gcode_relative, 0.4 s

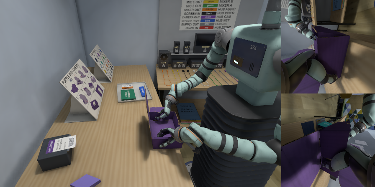R 443 -96 23, 75 -7 -66, 6 100 -3, 0, tips 13 34 104, 18 43 106, 3 43 104. L 465 100 33, 70 -6 -71, 8 100 -1, 38, tips 13 -15 104, 17 -68 105, 3 -63 105. Base. Camera 600 625 590, -7 -87 -48, -100 10 -2

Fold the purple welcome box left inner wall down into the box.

T1 G91 G1 X0.0 Y0.0 Z0.0 A0.0 B0.0 C0.0 S0.4
T2 G91 G1 X1.1 Y5.7 Z3.1 A0.0 B0.0 C0.0 S9.6
T2 M100 (thumb) 2.6 -21.0 -8.7
T2 M100 (index) -0.6 17.3 -5.5
T2 M100 (middle) 0.7 11.0 -2.4
